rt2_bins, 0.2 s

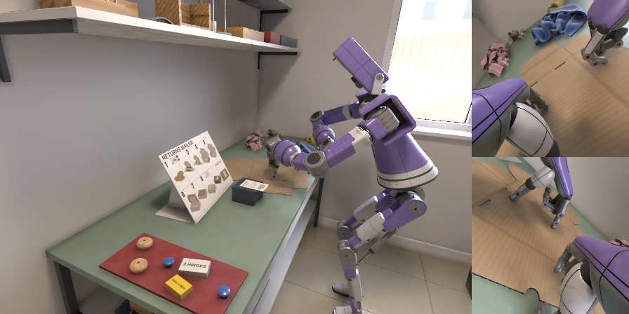R 365 -86 801, 11 -11 -99, 99 -9 12, 31, tips 17 14 108, 16 78 108, 6 44 74, -10 40 66. L 520 -9 813, 1 -3 -100, -14 99 -3, 71, tips 16 13 121, 15 -101 125, 6 -44 75, -10 -40 66. Base. Camera 309 1420 1410, 28 -90 -34, -95 -31 2

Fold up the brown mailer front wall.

0 128 128 128 127 128 128 166 128 128 128 128 128 128 128 128 128 128 128 128 128 128 128 128 128 128 107 129 129 128 128 128 128 128 128 128 128 128 128 128 128 128
